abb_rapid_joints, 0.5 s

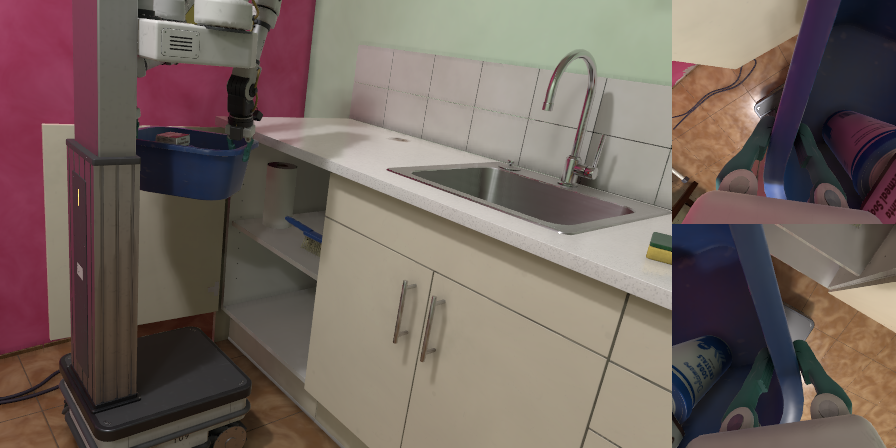R joints -36 71 7 128 9 -30 -13, 223 -5 710, 12 14 -98, 68 -73 -2, 19. L joints 42 113 -20 139 -18 -86 15, -4 239 708, 16 11 -98, 69 -72 3, 19. Torso joints 867. Camera -580 -1396 1054, 62 72 -31, 78 -61 12
T_ROB_R: MoveAbsJ [-35.9,70.6,6.8,128.3,8.7,-29.5,-13.4], vmax, fine, tool0;
T_ROB_R: g_MoveTo 18.5;
T_ROB_L: MoveAbsJ [42.0,112.9,-20.2,139.2,-18.0,-85.5,15.2], vmax, fine, tool0;
T_ROB_L: g_MoveTo 18.6;
Set_torso [866.8];

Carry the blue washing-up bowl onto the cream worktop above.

T_ROB_R: MoveAbsJ [-37.5,70.6,6.4,128.4,10.3,-30.5,-13.3], vmax, fine, tool0;
T_ROB_R: g_MoveTo 0.2;
T_ROB_L: MoveAbsJ [41.9,112.8,-19.2,139.6,-15.7,-85.2,13.7], vmax, fine, tool0;
T_ROB_L: g_MoveTo 0.1;
Set_torso [921.2];
